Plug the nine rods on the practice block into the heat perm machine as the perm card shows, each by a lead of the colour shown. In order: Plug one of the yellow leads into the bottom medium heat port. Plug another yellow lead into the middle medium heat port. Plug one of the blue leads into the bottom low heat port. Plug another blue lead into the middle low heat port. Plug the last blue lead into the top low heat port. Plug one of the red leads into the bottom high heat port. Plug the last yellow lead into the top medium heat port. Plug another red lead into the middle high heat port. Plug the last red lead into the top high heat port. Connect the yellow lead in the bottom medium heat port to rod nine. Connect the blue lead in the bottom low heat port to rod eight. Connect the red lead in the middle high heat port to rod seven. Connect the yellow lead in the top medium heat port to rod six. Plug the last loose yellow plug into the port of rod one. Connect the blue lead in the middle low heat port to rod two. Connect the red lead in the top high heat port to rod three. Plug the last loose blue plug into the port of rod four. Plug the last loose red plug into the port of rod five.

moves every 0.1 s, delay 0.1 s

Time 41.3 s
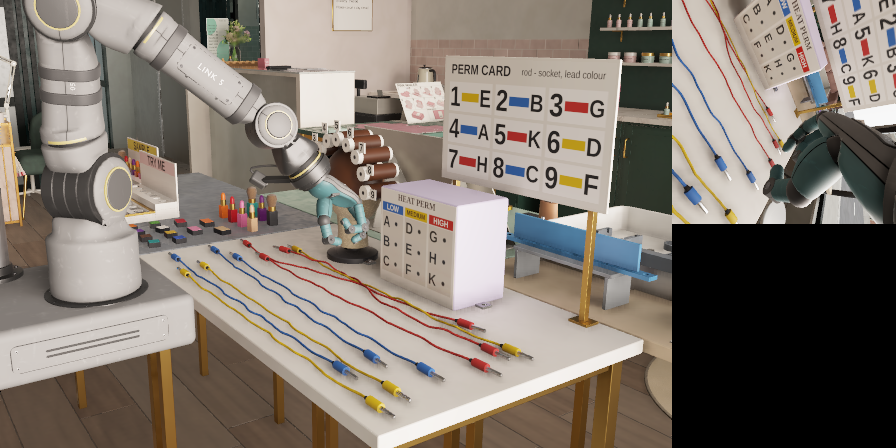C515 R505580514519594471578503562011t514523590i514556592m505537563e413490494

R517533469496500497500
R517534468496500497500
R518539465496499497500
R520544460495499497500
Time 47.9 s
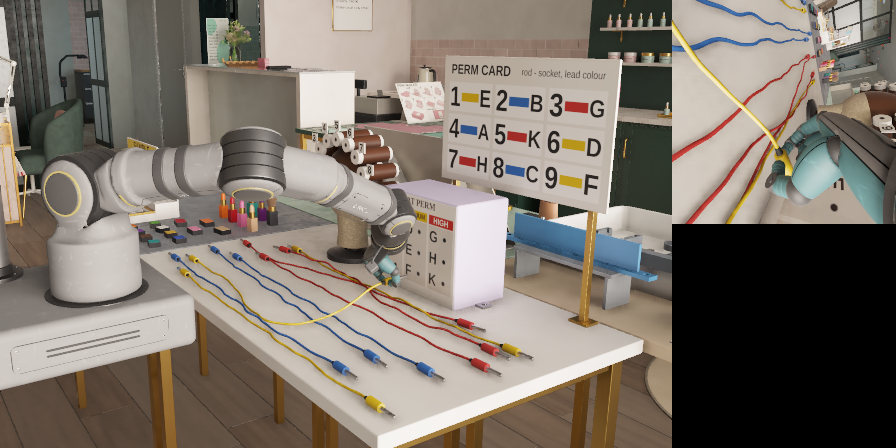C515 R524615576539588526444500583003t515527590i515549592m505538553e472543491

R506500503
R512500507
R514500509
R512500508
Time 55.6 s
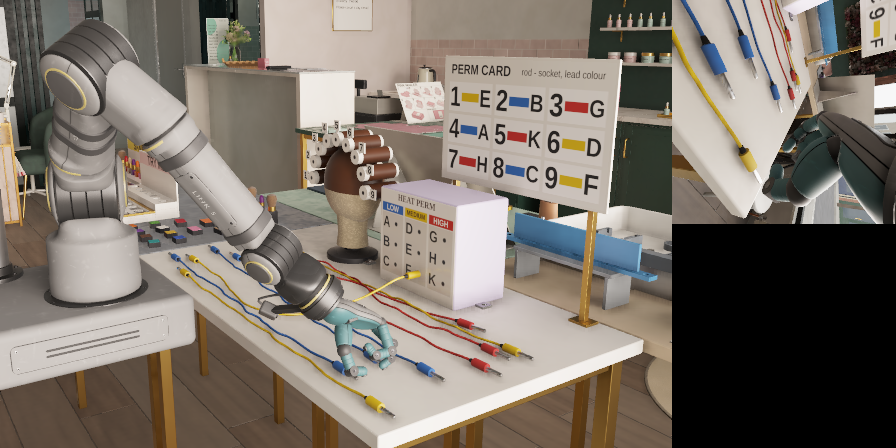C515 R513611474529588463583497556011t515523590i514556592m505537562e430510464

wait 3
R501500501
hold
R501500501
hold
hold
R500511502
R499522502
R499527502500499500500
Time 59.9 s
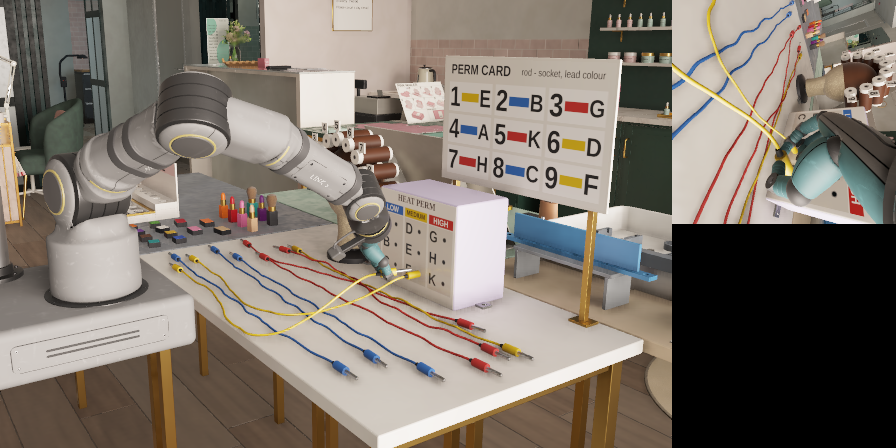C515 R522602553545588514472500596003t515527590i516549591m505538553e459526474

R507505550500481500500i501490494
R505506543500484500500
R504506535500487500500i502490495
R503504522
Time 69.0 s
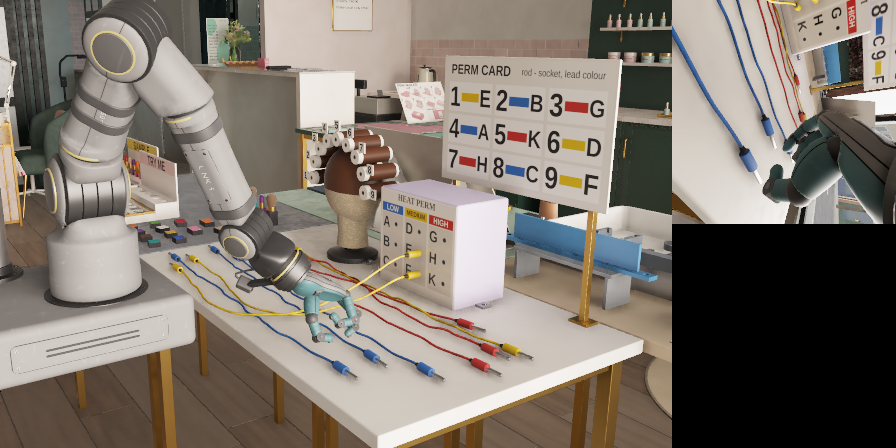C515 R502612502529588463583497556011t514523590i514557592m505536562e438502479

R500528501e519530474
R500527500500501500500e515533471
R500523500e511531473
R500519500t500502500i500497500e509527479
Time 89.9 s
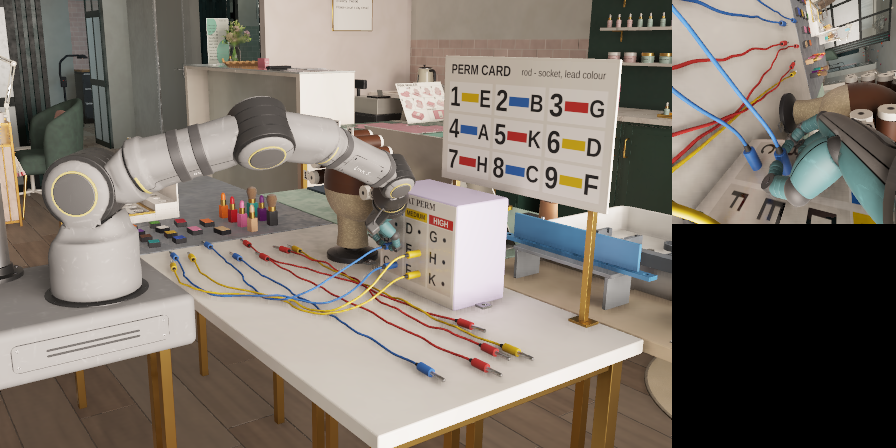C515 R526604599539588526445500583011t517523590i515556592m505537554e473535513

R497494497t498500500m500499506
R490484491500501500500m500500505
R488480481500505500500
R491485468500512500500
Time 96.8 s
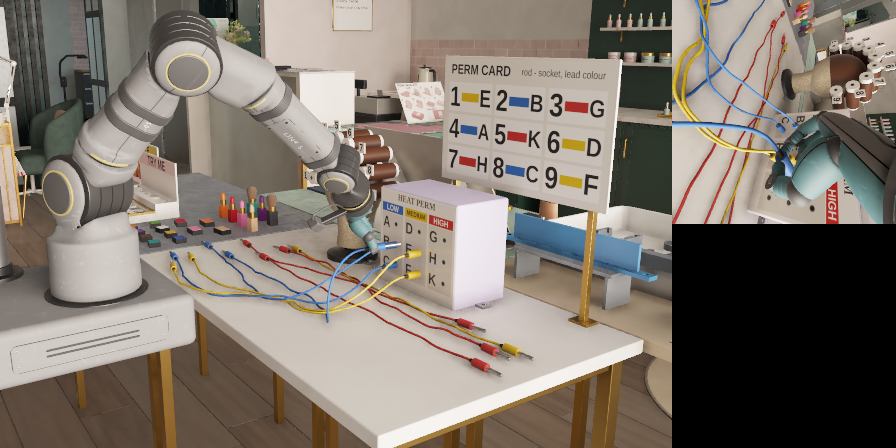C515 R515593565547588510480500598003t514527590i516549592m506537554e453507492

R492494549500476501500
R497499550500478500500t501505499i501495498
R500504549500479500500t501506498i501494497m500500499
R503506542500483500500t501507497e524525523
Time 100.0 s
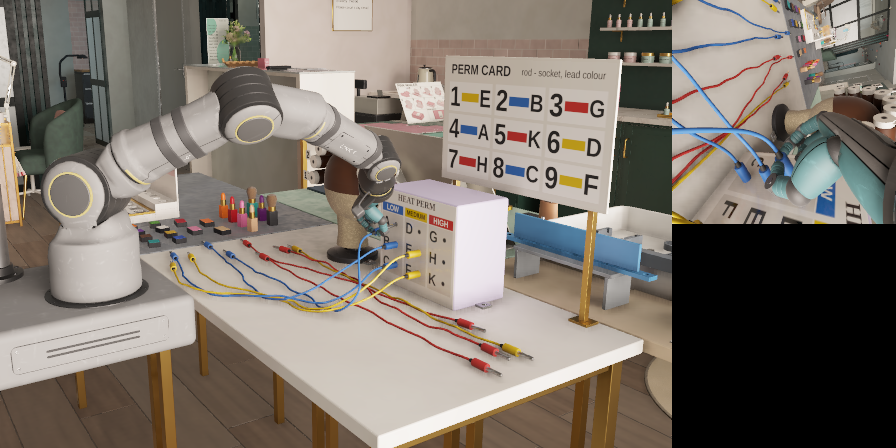C515 R519595594539588526445500584004t515527591i516549592m506537555e469525507

R502492501t501507497i501494497
R504492503t501511495i501491495
R506495504t502512494i502490494m500500499
R509499504m500500498e505509504
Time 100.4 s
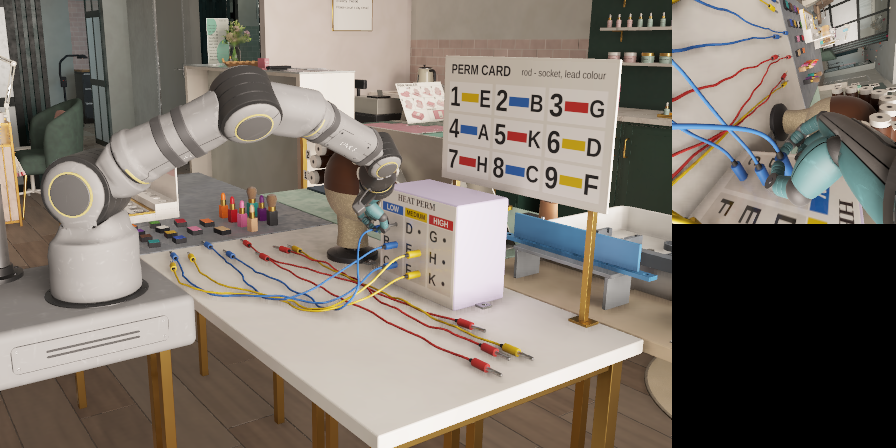C515 R520593595539588526445500584003t515527590i515549592m506537555e468525508

R511500504t502511495e506512504
R511501504i500489494
R512501505t501513494i500487492
R512501506t500515493i500485491
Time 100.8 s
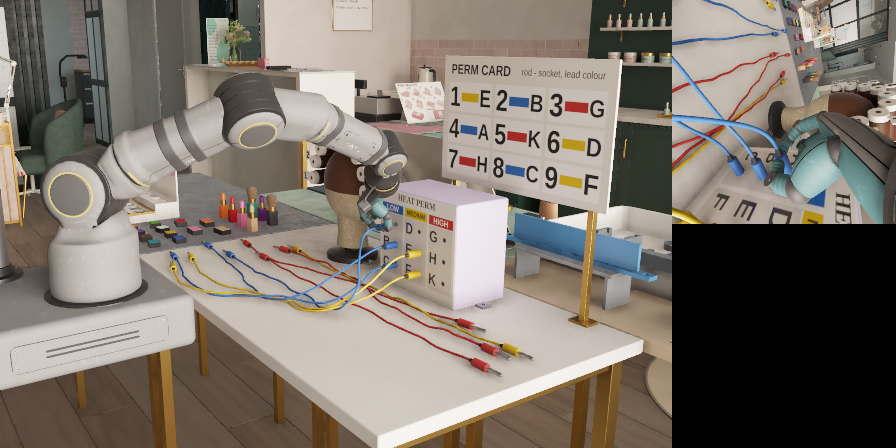C515 R522593596539588526445500583002t517528590i518548592m506537553e470527509

R513500506t501516491i502483489
R515499507t501518490i503482487
R515500507t502520489i504480486
R512500505t502521488i505479484
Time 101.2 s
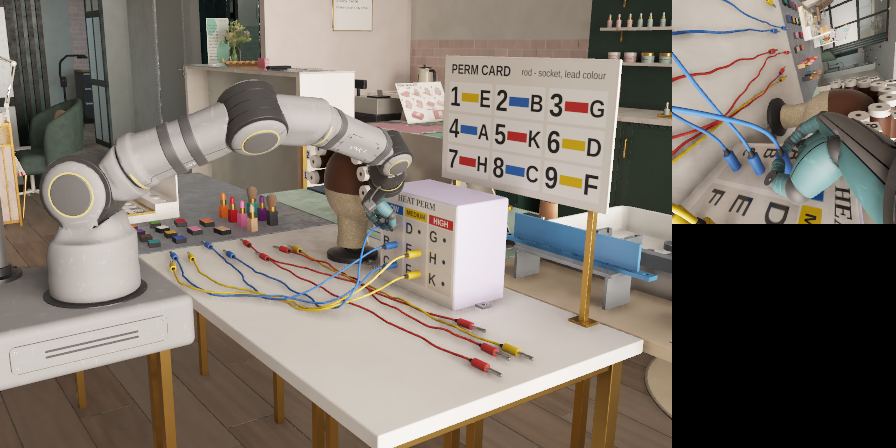C515 R525593598539588526444500583002t516529589i516549592m506537553e471531512

hold
R508499502t501520488
hold
hold
R504498500t501517491i504482488m500501499
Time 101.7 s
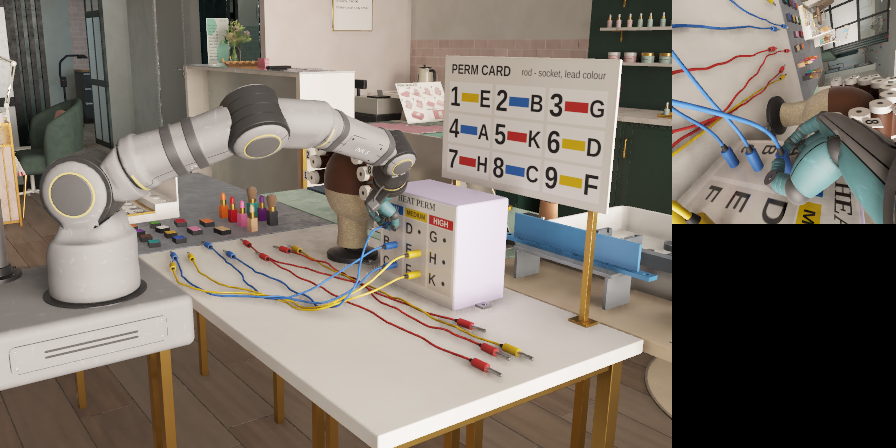C515 R526593598539589526444500583001t517529589i516549592m506537553e471531513

R499497499t500514493i503484490
R498497499t500512495i503486492
Rt500508497i502490495
Rt500503498i501496498
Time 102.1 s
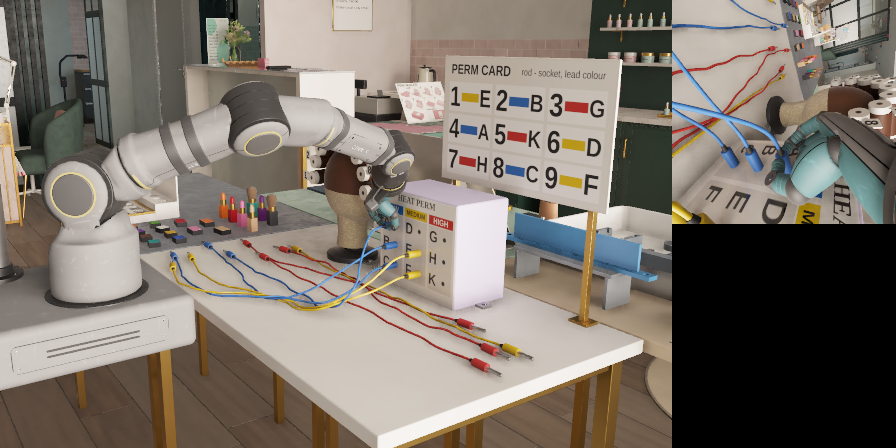C515 R525593598539588526445500583002t516529590i515549592m506538552e471530512

Rt501500499i500500499
R501499500t501499499i500501499
Rt500499499i499502499
Rt500498500i500502500
Rt499495501i499506500m500499502
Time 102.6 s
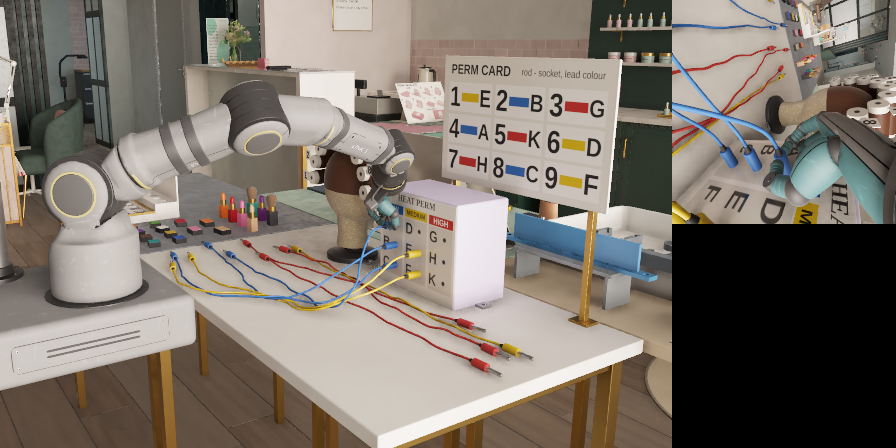C515 R525593598539588526445500584006t517526589i515551592m506538552e471530512

Rt498495501m500499505
Rt498498500
R496495497t499500500m500500505
R490485492m500500505
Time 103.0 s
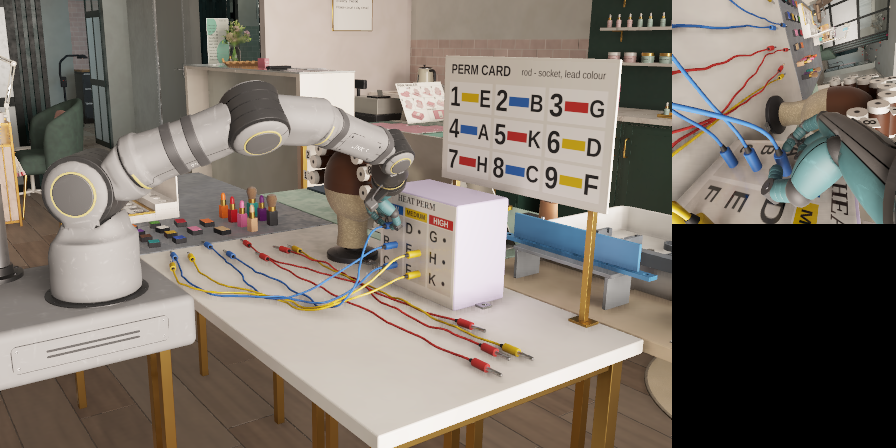C515 R525593598539588526445500584012t515522590i515557592m506537557e471530512

R490482482500504500500i500499499
R495488471501511500500m500499503
R503499463502517500500
R509507458503521500500
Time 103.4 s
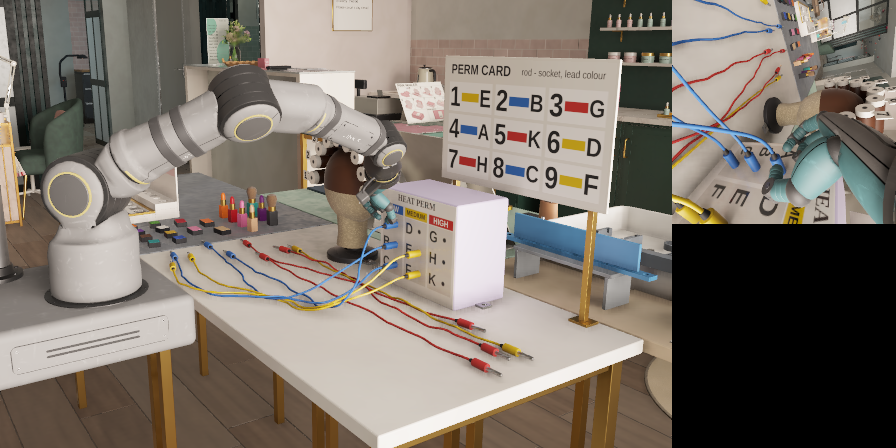C515 R523588590542588523453499588011t515522590i515556591m506536562e467522503

R512511457503523500500
R514512456503523499500
R514512456503523499500
R514513456503523499500
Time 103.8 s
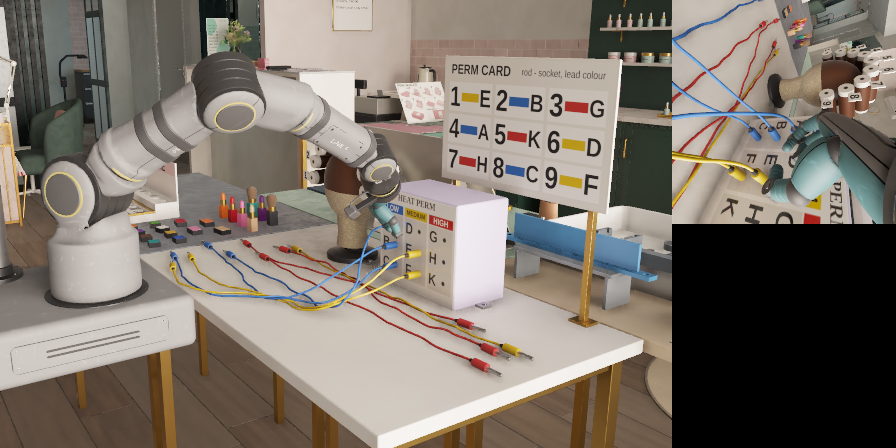C515 R527592578547587516474496597011t515522590i515556591m506536562e464519496

R515513457503524500500
R515513458503524500500
R516512458503523500500
R517512458502523499500
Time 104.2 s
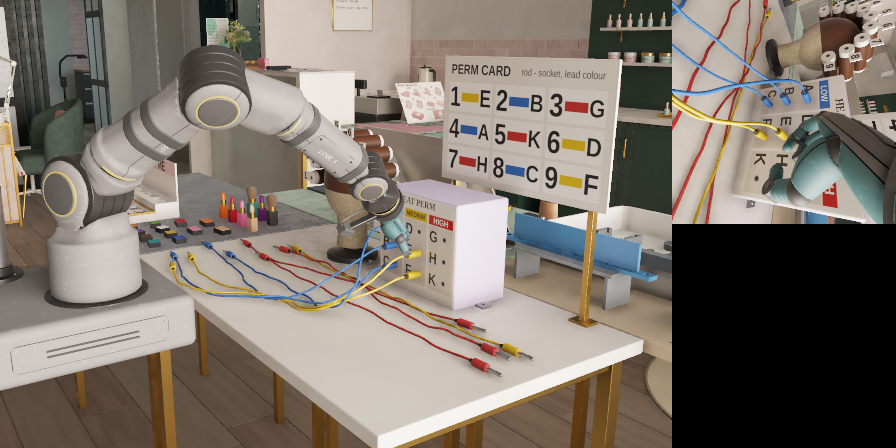C515 R533597562550587505504492600011t515522590i515556591m506536562e460517488

R519512459502523499500
R521513460503524499500
R522513461503524499500
R524513462503523499500
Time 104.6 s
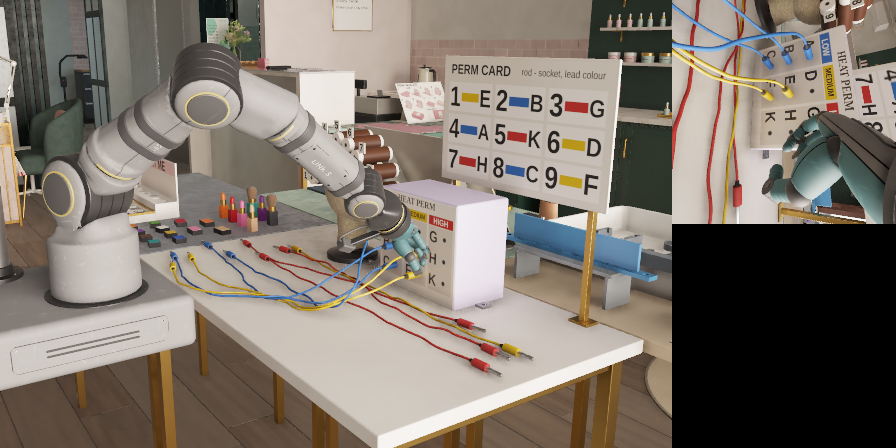C515 R540601548550586494531489595011t515522590i515556591m506536562e459517486

R525512463502523499500
R527513464503523499500e507506504
R528513464503524499500e508507506
R529513464503524499500e510510507
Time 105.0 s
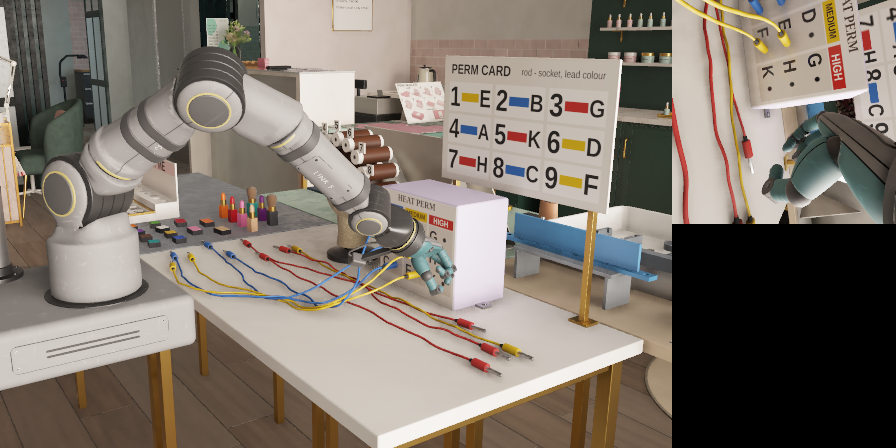C515 R548605535548586484554485583011t515522590i515556591m506536562e461519487

R529512465502523500500e510512507
R528511466502522500500e510514505
R525510470502520499500e510516502
R520509476502516499500e508515500
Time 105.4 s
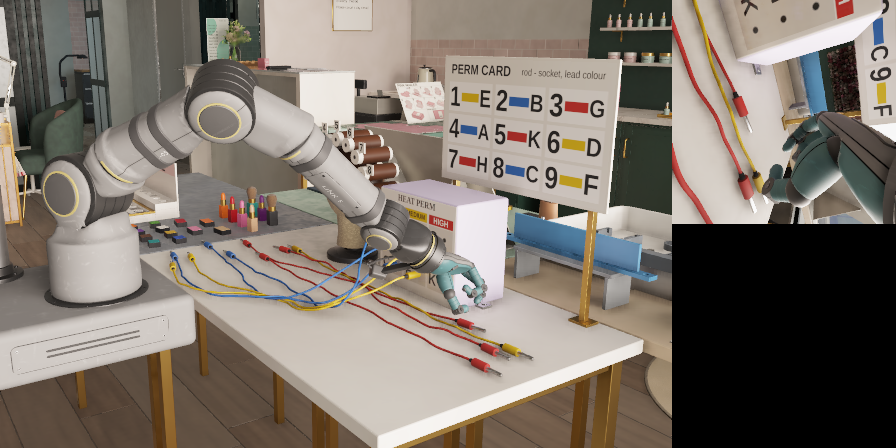C515 R558609524543587475573483566011t515522590i515556591m506536562e464523489

R514506483501511499500e506512499
R508503491e503507499
R503501497500503500500e502503499
Re501501500
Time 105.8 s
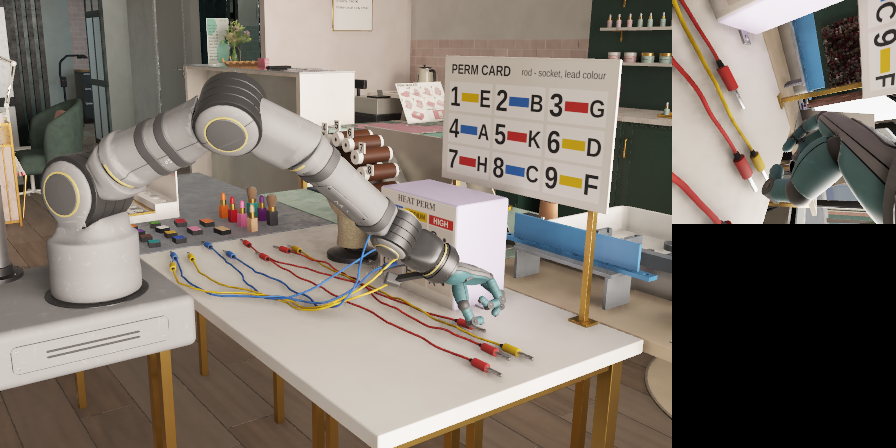C515 R561611520541587472579482558011t515522590i515556591m506536562e466526489

hold
R500500500
R500501500
R499511501498502502500
R499522501497504504500e508511509
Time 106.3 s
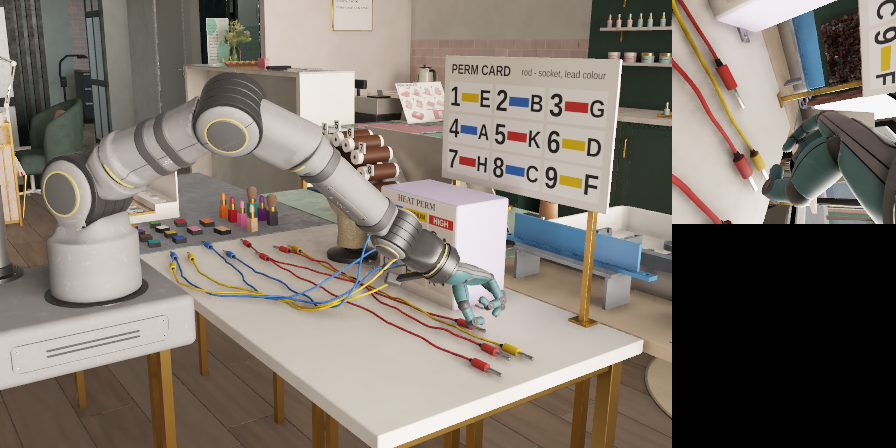C515 R561611520540587471579482558011t515522590i515556591m506536562e466526489

R499528502496504505500e510517508
R499527501497503504500e508520500
R499523501e506521494
R499520500e504522489
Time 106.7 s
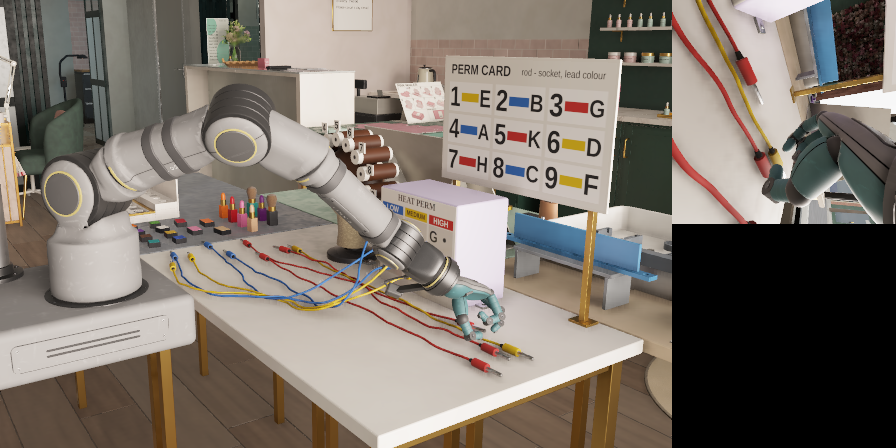C515 R561619520535588467582488555011t515522590i515556591m506536562e469532490

R500513500e502520486
Re500517485
R500502500500500501500t500504500i500497500e499512488
R500502500498500503500t500505500i500496500e500507496
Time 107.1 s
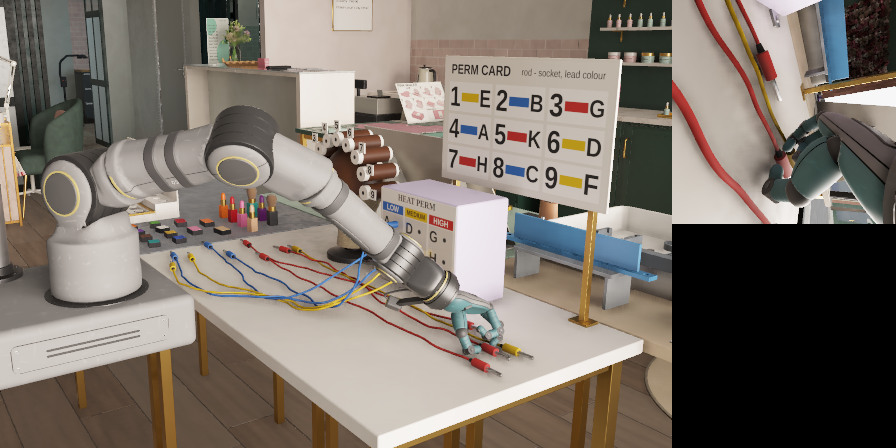C515 R560624520535588466583489555011t515522590i515556591m506536562e470537487

R500502500497500505500i500496500e502502504
R501501500496500506500i500496500
R501500501497500505500i500496500e502499506
R501499501t500502500i500499500
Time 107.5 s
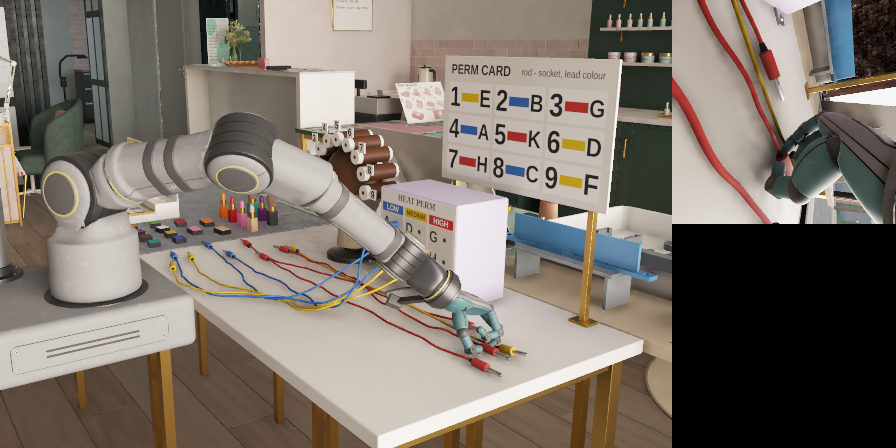C515 R560624520531588464583494555004t514527590i515552591m506536562e470538487

R500495501t501504498i501495497
R498486500499497500500t502512493i503487492m500500498
R495476501499494500500t502514493i503485492m500500497e492476500
R490471502499487500500t501509496i502490495
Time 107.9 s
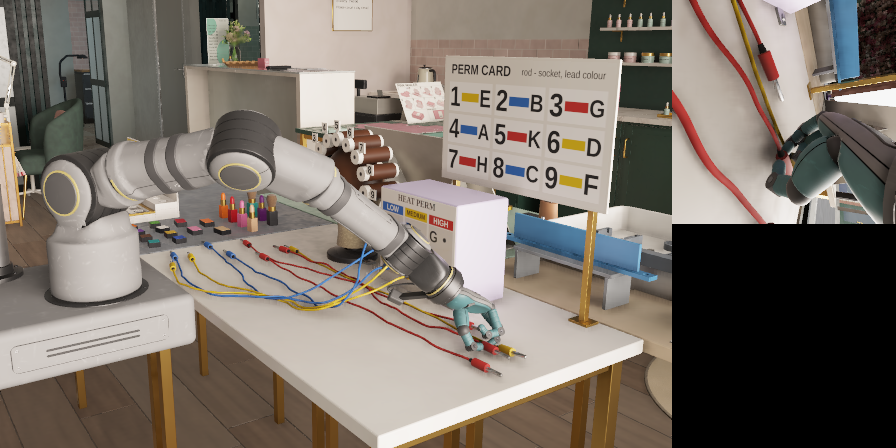C515 R560622520529588463582497557002t515528589i515550591m506536561e469535487

R485471503499482501500t501507497i502491496m500500497
R482474505499478501500m500500497
R481478506498478501500t501508496i502491495
R483484507498480501500t501510495i501490494m500500497
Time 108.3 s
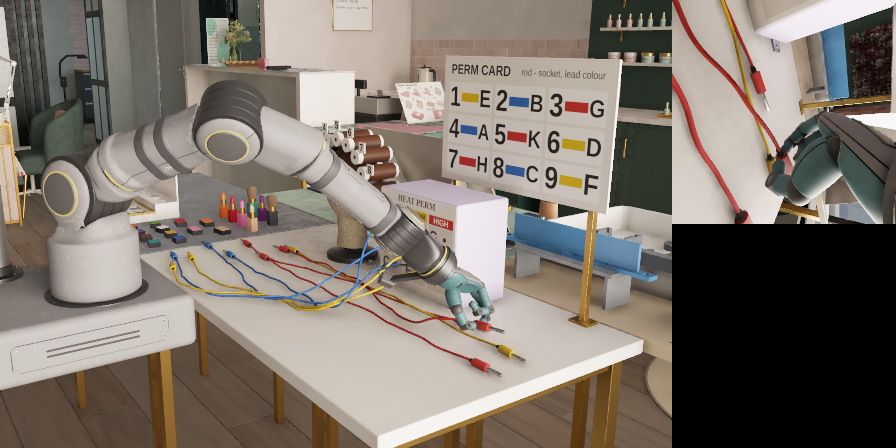C515 R556613521535588467572498570002t515528590i516549591m506536558e466527487

R486488508499483499500i501489494e491475515
R486491509500485499500t501512494i501487493m500500497
R483495512499483501500t501511495i502488494
R480497516498480502500t501507497i500493496m500501498e494492499
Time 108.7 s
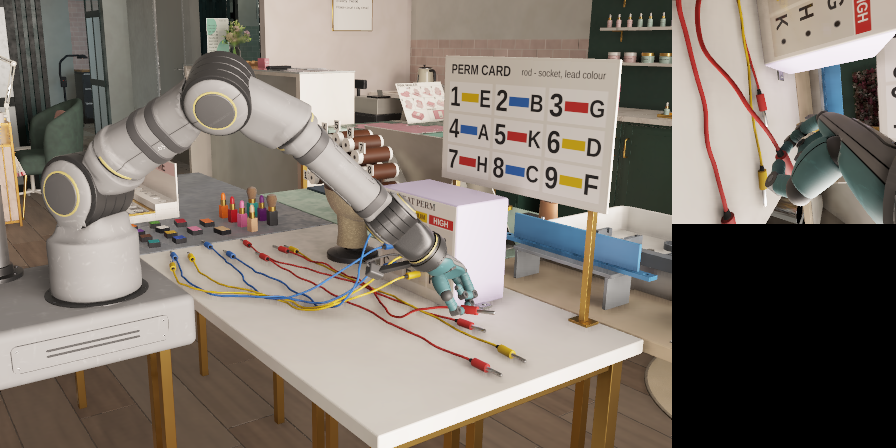C515 R552609524542587474556499583001t515528590i517549591m506536555e462519490

R478499519498478502500t501504498i498495497e495495496
R477501521498477501500t501504499m500501499e496498493
R477501521498476501500t501504499e497499494
R477502522498476501500i500495498
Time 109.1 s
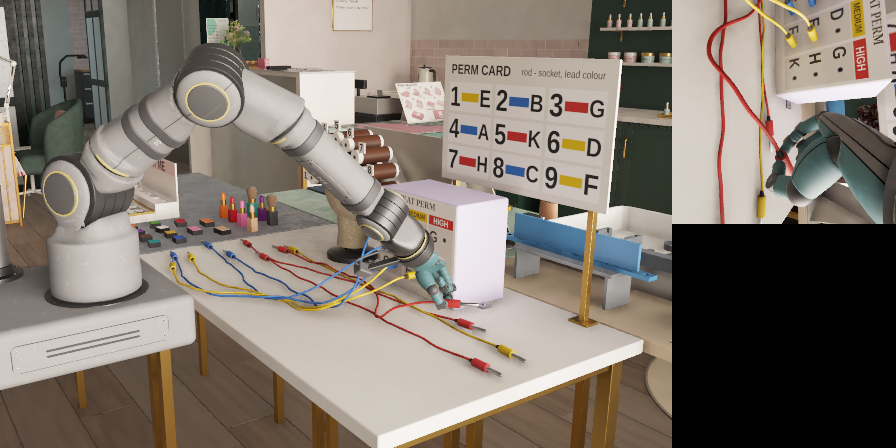C515 R545608529546587482535501594003t515527590i516549592m506537553e460516489

R477501522498476501500i500496498
R477501522498476501500t501505498
R477501522499476500500e500504494
R478501522499476501500m500500501e501506493
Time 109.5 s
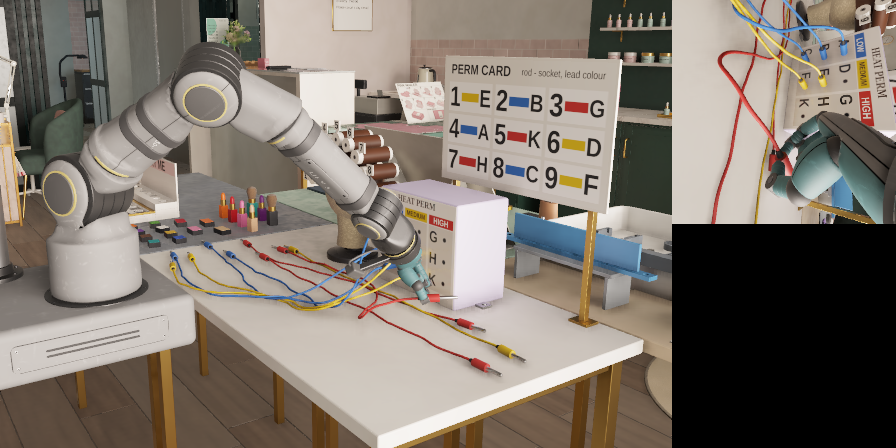C515 R536608538549587494505504600003t515527590i515549592m506537552e460516488

R481503522499477501500e504510493
R485503524498477501500e508512498
R492506526498477500500e513517503
R499507528498476500500e517522508
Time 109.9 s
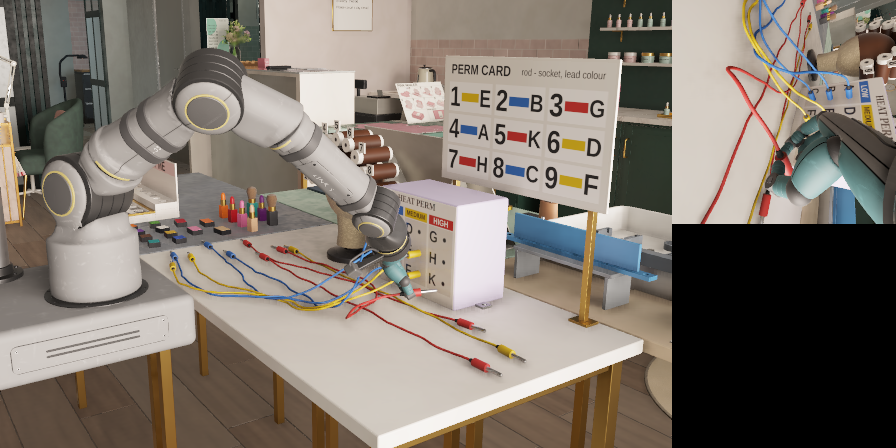C515 R530609546548587506478506597003t515527590i515549592m506537553e462520486

R506510529498477501500e521529513
R511511529498478501500i501495498
R512510525499482501500t501507497i501494497
R511508520499486500500i501493496
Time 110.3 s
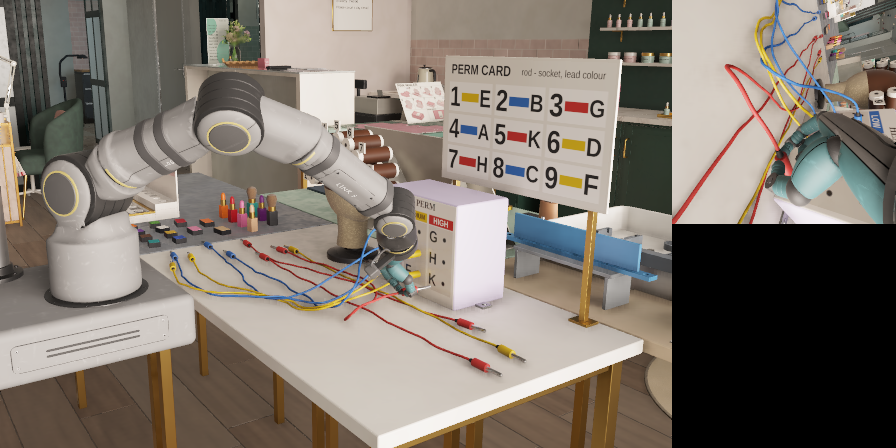C515 R531612554545588515456507590003t515527590i515549592m506537553e467527490

R507505512t501508497
R503503507500496499500t501507497m500500499
Rt501504498i501496498
R500500501
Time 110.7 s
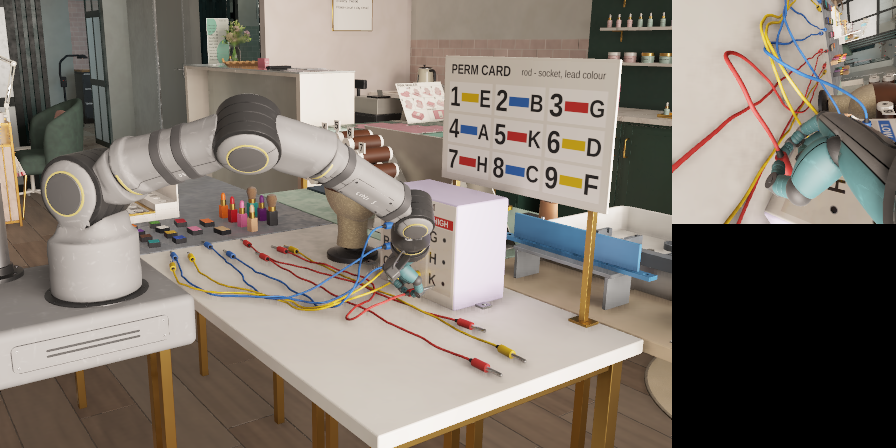C515 R534614560543588520445508583003t515527590i515549592m506537553e471533494

hold
hold
R506499504
R511498508e506511508
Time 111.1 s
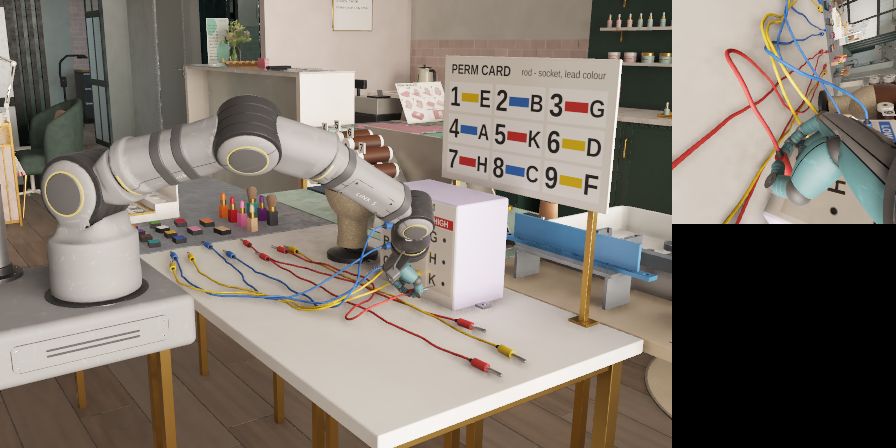C515 R534614560543588520445508583003t515527590i516549592m506537552e471534494

R513498510499500501500e506513510
R512498508e505511510
R509499506t500505498i500495497
R508499505
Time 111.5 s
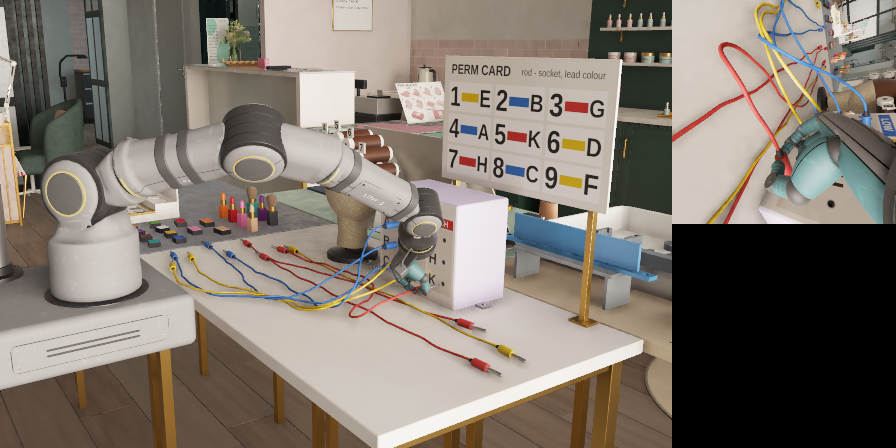C515 R537614563543588520445508583003t515527590i516549592m506537552e472537497

R506500504
hold
hold
hold
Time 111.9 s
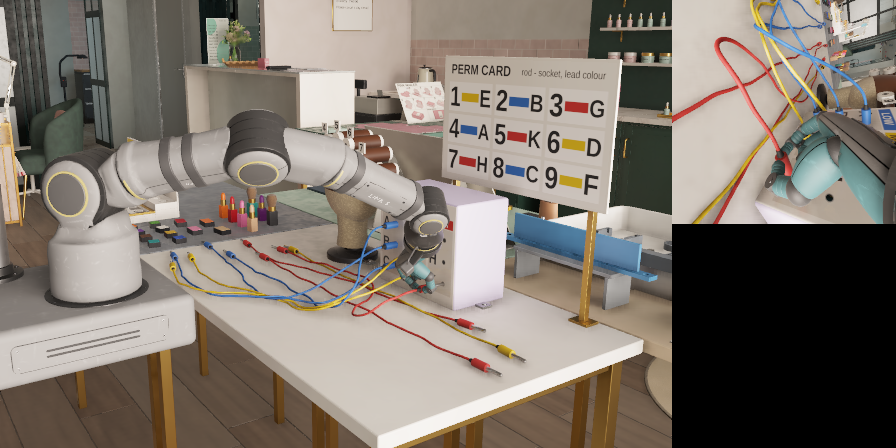C515 R539614564542588520445508583003t515527590i515549591m506537552e473539500

hold
Rt501508497i501493496m500500501
R502499501t501510496i502490495
R504499503
R507499505t501510496
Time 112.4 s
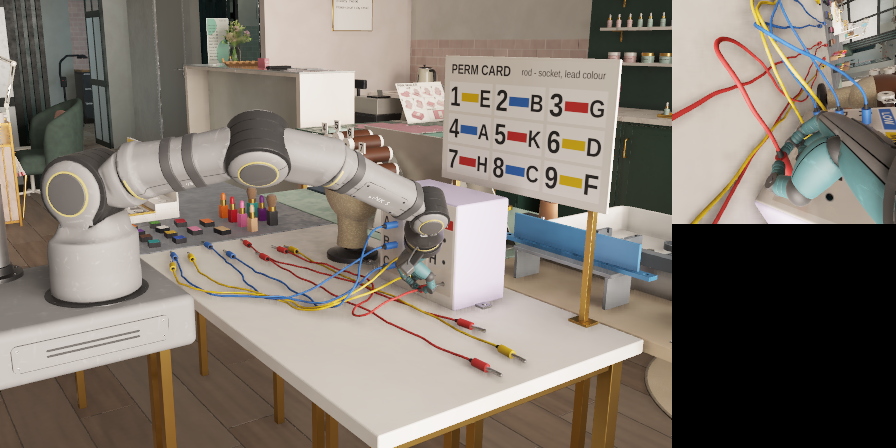C515 R539614564543588520445508583003t515528590i515549591m506537553e473539500

R508500505i502490494
R510501505m500500499
R511501505t502511495i503489494
R512501506t502514493i503487492
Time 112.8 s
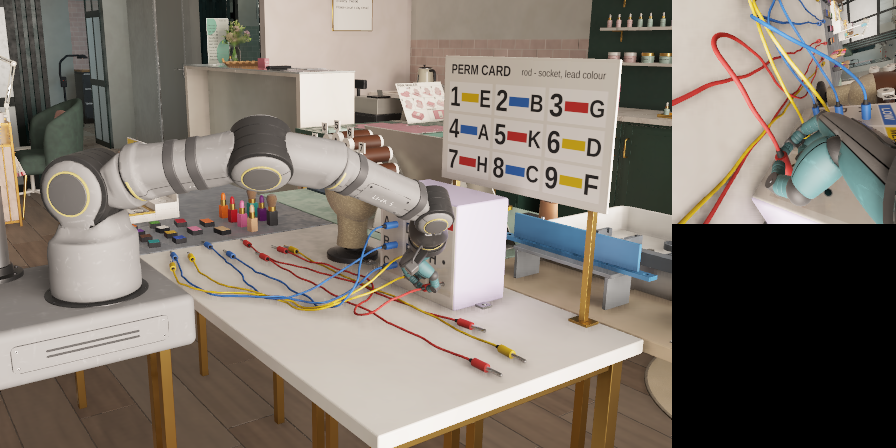C515 R542614565542588520445508583003t515528590i515549592m506537553e474541502

R511501506t502515492i501485490
R511500507t501517491i498484489
R513500508t501519490i502482487
R514499508t501520489i504480485
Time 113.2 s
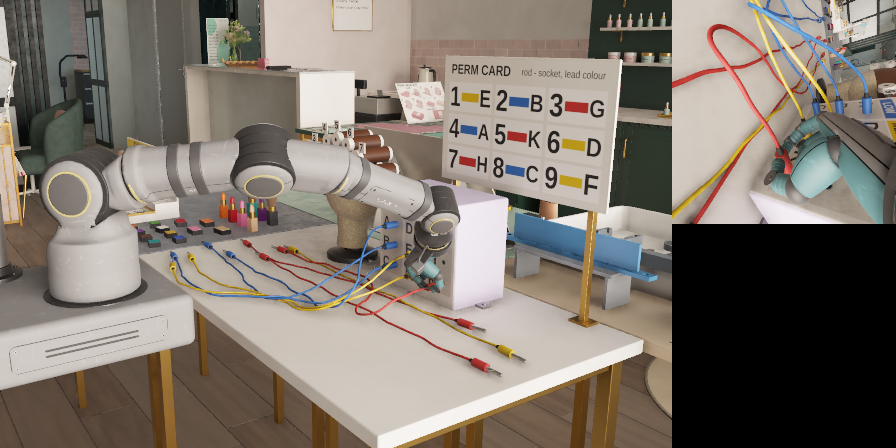C515 R544614567542589520444508583002t517529589i516549591m506537552e475545506

hold
R507499503
Ri504480486
hold
